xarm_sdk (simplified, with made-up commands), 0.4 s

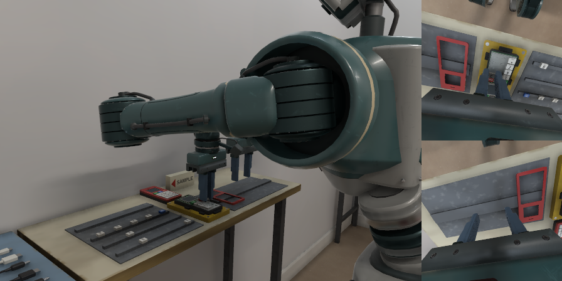R 424 -195 59, 0 0 -100, 0 100 0, 55. L 409 -12 43, 0 0 -100, 0 100 0, 14. Base. Camera -149 642 341, 63 -76 -17, -76 -65 2
right.set_servo_cartesian([424.4, -194.7, 58.8, 179.8, 0.1, -179.7])
right.set_gripper_position(426)
left.set_servo_cartesian([408.6, -11.9, 42.8, -179.7, -0.2, 179.9])
left.set_gripper_position(109)
base.move(0.0, 0.0, 0.0)

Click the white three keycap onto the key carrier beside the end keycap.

right.set_servo_cartesian([424.4, -194.8, 58.7, 179.8, 0.1, -179.7])
left.set_servo_cartesian([409.5, -11.7, 31.3, -179.8, -0.2, 180.0])
left.set_gripper_position(78)
base.move(-0.2, -0.1, 0.0)
